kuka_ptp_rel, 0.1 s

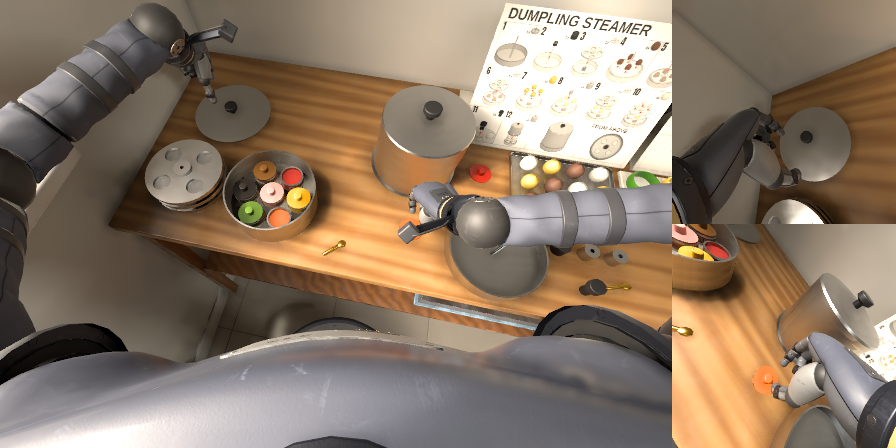R joints 62 60 -109 132 9 -64 87, 379 -185 928, 0 -1 -100, 98 19 0, 17, tips 14 24 124, 15 69 126, 7 43 74, -10 40 66, -21 39 60. L joints 62 37 -65 76 40 -65 50, 689 261 1013, 0 0 -100, -98 -18 0, 39, tips 15 -10 124, 15 -84 125, 6 -43 74, -10 -40 66, -21 -39 59. Torso joints 831. Base. Head -2 66. Camera 109 -2 1519, 41 -1 -91, -4 -100 0

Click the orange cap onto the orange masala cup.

R: PTP_REL {A1 -1.06, A2 -0.42, A3 -0.09, A4 -1.05, A5 -1.20, A6 0.53, A7 0.52}
R: GRIP(16.7)
L: PTP_REL {A1 -0.01, A2 0.07, A3 0.00, A4 0.19, A5 -0.04, A6 -0.08, A7 0.09}
L: GRIP(38.9)
